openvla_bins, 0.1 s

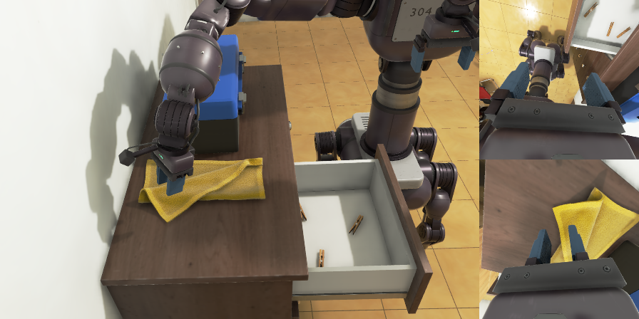R -159 54 958, -16 78 60, -60 -56 57, 33. L 448 -217 936, 6 74 67, -100 4 5, 94. Camera 949, -6 -74 -66

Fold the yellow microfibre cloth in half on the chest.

124 138 135 127 124 124 88 128 128 128 128 128 128 255
